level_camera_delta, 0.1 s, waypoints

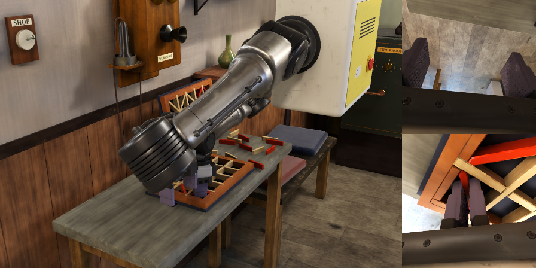R -7 639 1196, 0 100 -1, -23 1 97, 7. L -59 529 999, 1 100 1, 52 -1 85, 94. Camera 668, 0 35 94, 100 1 0

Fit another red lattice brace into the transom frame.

R500500500500500500493 L501500500500500501500
